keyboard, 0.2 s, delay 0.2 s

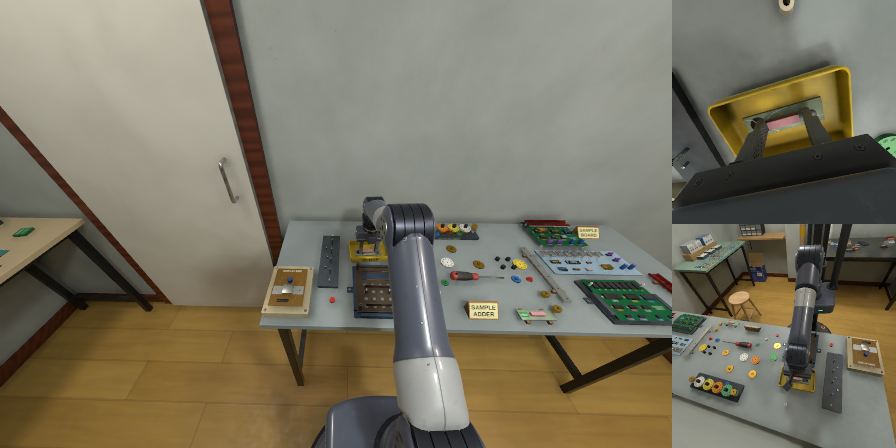R 135 684 647, 0 100 0, 100 0 6, 51. Base. Camera 1504, 0 64 77, 100 0 0

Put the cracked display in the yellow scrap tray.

> r2 z7
